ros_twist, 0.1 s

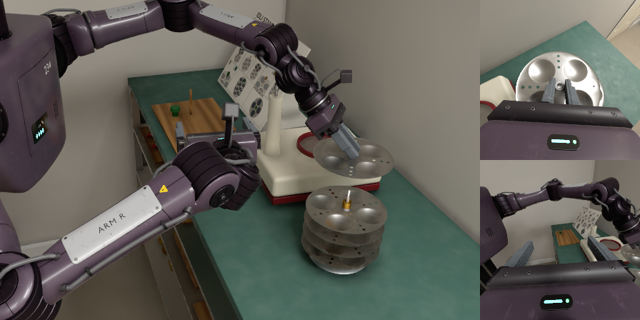R 472 -50 368, -26 96 -9, 96 27 2, 110. L 758 128 240, 67 -18 -72, -26 -96 0, 18. Base. Camera 575 -922 837, -5 85 -52, 100 8 4

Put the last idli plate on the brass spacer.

right_twist: {linear: {x: -0.001, y: -0.005, z: 0.000}, angular: {x: 0.00, y: 0.00, z: 0.00}}
right_gripper: {position: 0.110}
left_twist: {linear: {x: -0.024, y: -0.168, z: -0.025}, angular: {x: -0.06, y: 0.03, z: -0.53}}
left_gripper: {position: 0.000}
cmd_vel: {linear: {x: 0.000, y: 0.000}, angular: {z: 0.00}}
